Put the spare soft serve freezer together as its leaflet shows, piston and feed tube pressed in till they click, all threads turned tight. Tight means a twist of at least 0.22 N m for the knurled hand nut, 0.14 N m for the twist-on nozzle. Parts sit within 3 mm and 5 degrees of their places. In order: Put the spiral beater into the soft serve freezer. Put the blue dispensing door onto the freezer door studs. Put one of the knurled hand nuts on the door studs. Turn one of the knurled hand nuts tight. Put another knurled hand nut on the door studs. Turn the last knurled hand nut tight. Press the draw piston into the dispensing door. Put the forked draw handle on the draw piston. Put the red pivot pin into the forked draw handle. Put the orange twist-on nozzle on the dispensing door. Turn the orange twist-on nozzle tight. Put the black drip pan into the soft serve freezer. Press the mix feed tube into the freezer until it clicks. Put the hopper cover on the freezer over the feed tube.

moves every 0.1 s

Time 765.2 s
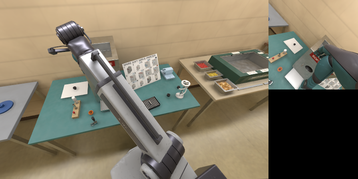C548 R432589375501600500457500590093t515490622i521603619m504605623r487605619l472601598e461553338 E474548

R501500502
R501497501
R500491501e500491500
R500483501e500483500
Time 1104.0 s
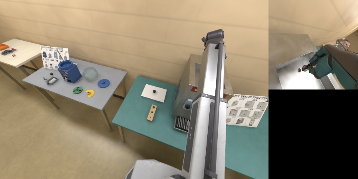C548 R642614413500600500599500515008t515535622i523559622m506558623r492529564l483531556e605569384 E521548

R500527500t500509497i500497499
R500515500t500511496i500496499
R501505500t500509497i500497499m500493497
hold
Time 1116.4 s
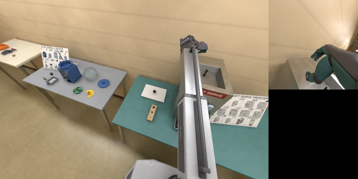C548 R627608444538588528586455525050t515515622i524580623m506580623r492532578l482532570e580581396 E521548

R488493529511491487500
R485494528511490487500
R483495527510489488500
R480497526510488488500
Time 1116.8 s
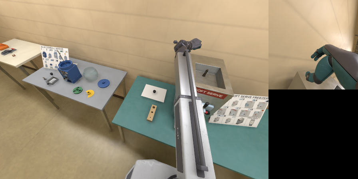C548 R620604458549573548570435529050t515515622i524580623m506580623r492532578l482532570e574589398 E521548

R478498526509487489500
R475500525508485489500
R473503524507484490500
R470506523505484491500
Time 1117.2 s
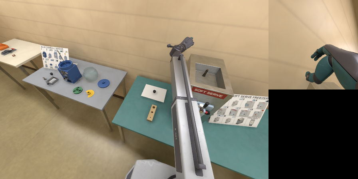C548 R609604469547560565552422534050t515515622i524580623m506580623r492532578l482532570e570598400 E521548

R469508521504483492500
R467511519503482492500
R465515518502482493500
R465520516500482494500
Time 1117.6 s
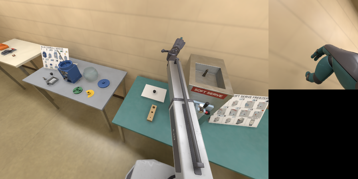C548 R593609478536553577533416543050t515515622i524580623m506580623r492532578l482532570e566606401 E521548

R465523513498482494500
R465527510496482495500
R465531508495482496500
R467534505494482496500
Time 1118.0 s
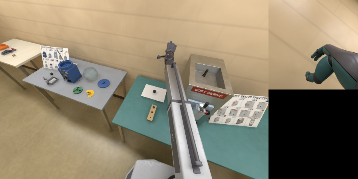C548 R577621483520556580514417554050t515515622i524580623m506580623r492532578l482532570e564615402 E521548

R468538502492482496500
R470540499490483497500
R473543496489484497500
R476545493487485498500
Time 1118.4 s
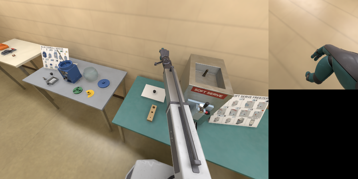C548 R565636483507565576498424565050t515515622i524580623m506580623r492532578l482532570e563623401 E521548

R479548490486486498500
R483549487485488498500
R487548484484489498500
R490548482484490498500
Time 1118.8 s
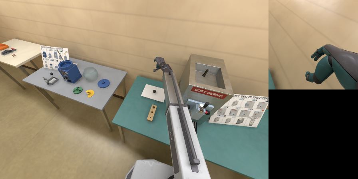C548 R556660476496581559481442579050t515515622i524580623m506580623r492532578l482532570e564631401 E521548

R494547480483491498500
R497547478482492498500
R500546476482494497500
R504544475482495497500
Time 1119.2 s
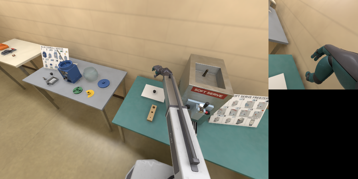C548 R554680466494593537471463589050t515515622i524580623m506580623r492532578l482532570e565639400 E521548

R507543473482496497500
R511542471481498497500
R513540470481499497500
R512530476485499497500
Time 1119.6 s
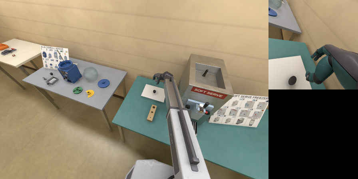C548 R559698453497599511468489594050t515515622i524580623m506580623r492532578l482532570e568646398 E521548

R506514488
hold
hold
hold
hold
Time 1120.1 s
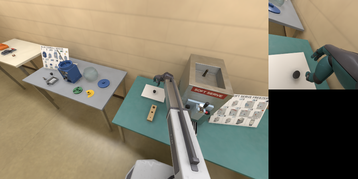C548 R559700451498600508467492594050t515515622i524580623m506580623r492532578l482532570e569647398 E521548

R505508493496500499500
R509514487492501499500
R508511489494501499500
hold
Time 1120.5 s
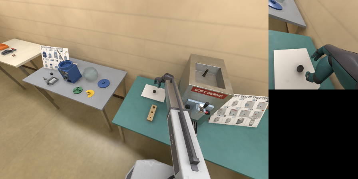C548 R562704447499600500468500595050t515515622i524580623m506580623r492532578l482532570e570649397 E521548

hold
R501500500
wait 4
R500510501i500499500
R498522502t500505500i499496500m500497500r500499499l501500499
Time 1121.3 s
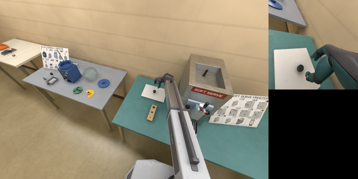C548 R561705447500600500468500595050t515515622i524580623m506580623r492532578l482532570e570650398 E521548

R497534504t500500501i500499500m500499500r500499500l500500501
R497539504t500503500i500498500m500498500l500500501
R497539504t500498500i500501500m500501500
R498533502500500500500t500499500
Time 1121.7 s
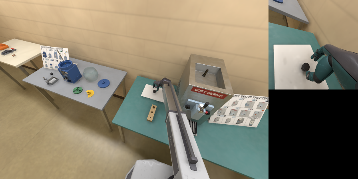C548 R560721449500600500468500595045t515518622i524578623m506578623r492531578l482532571e569663400 E521548

R499526501
R500520500
R501510500
R501503500
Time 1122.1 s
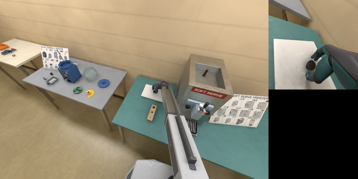C548 R560729449500600500468500595048t515516622i524579623m506579623r492531578l482532571e568671400 E521548

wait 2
Rt500503500i500497500m500497500
Rt500505500i500495500m500495500
Rt500504500i500495500m500495500
Rt500504500i500495500m500495500
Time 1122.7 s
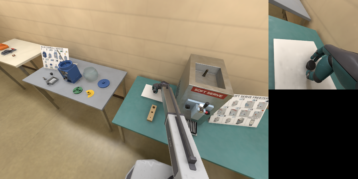C548 R560729449500600500468500595040t515520622i524574623m506575623r492531578l482532571e568671400 E521548

Rt500503500i500495500m500495500
Rt500504500i500495500m500495500
Rt500504500i500494500m500495500
Rt500504500i500495500m500495500
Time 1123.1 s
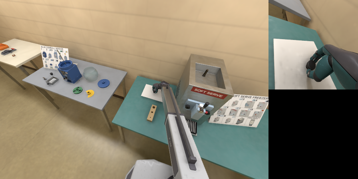C548 R560729449500600500468500595030t515524622i524568623m506569623r492531578l482532571e568671400 E521548

Rt499500500i500498500m500495500
Rt500505498i500496499m500498499
R501500499t501515495i499492498m500494497r500499497l501500497
Rt502523492i499489497m500491496r500499496l502499496
Rt502521494r500499496
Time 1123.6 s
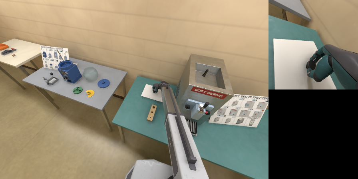C548 R560729449500600500468500595026t515526621i524566623m506566622r492530576l483531567e568671400 E521548

Rt502521494i498488498r500499496l502499496
Rt502521493m499490496r500499496l501499496
Ri498488497r500499496l501499496
Rt503522493i498487497r500499496l501500496
Rt503522492r500499496l501500497
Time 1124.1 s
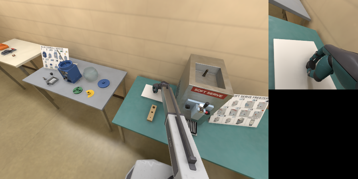C548 R560729449500600500468500595025t515526622i524566623m506566622r492529572l484530562e568671400 E521548

Rt503523492r500499496l501500497
Rm500489496r500499496l500500498
Rr500500496
hold
Ri498486496l500501499
hold
R501493500r500500497
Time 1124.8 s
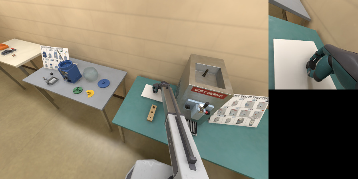C548 R560729449500600500468500595025t515526622i524566623m506566622r492528566l483531557e568671400 E521548

R501481500
R501468502
R501458504501500500500
R502454508503500500500
